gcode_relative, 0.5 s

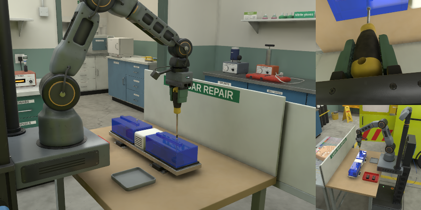R 483 -74 267, 0 0 -100, -3 100 0, 33. Base. Camera -241 -951 513, 57 79 -23, 81 -58 2

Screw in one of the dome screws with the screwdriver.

G91 G1 X1.3 Y1.0 Z1.7 A0.0 B0.1 C54.2 S16.2
